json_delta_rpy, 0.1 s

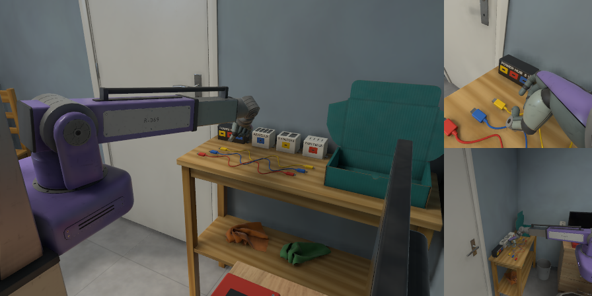R 761 -28 59, -7 40 -91, 98 21 2, 12, tips 17 26 104, 17 69 106, 6 37 87, -9 31 79, -18 32 71. Base. Camera -327 -650 531, 79 49 -38, 52 -85 -1

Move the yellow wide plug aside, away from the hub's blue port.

{"arm": {"position": {"x": 0.5, "y": 1.3, "z": -0.6}, "rotation": {"roll": 0.1, "pitch": 0.2, "yaw": 0.1}, "grip": 0.12}}
